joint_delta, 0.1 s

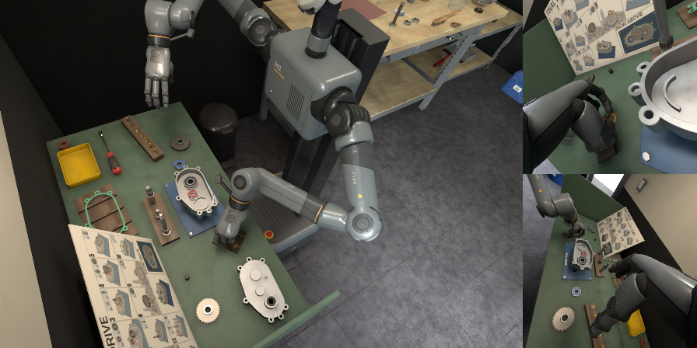R joints 55 101 -34 134 115 -57 -4, 466 -189 1107, 1 -1 -100, 57 82 0, 96, tips 17 -13 122, 29 106 123, 6 107 125, -18 107 121. L joints 25 66 -57 131 17 -92 106, 479 236 845, 2 1 -100, -80 -61 -2, 6, tips 17 -29 108, 25 -59 109, 6 -44 68, -13 -40 60. Torso joints 637. Base. Camera 678 600 1807, -37 -44 -82, -85 52 10

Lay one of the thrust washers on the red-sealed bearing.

R500500500500500500501500t500500500i500500500m500500500r500500500 L504506514513516487494494t501496498i499504498m500500499r500499499 B500500500
